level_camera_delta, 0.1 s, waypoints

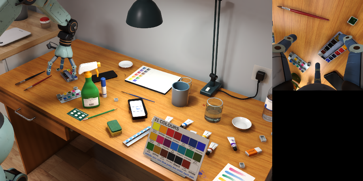R -402 813 1399, -24 95 -18, 73 30 61, 125, tips 0 -70 147, 61 35 147, -62 36 146. Base. Camera 1615, -1 56 83, 100 1 0

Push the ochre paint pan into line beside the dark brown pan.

R496502506500500500501t500500500i500501500m499500500 B500499500
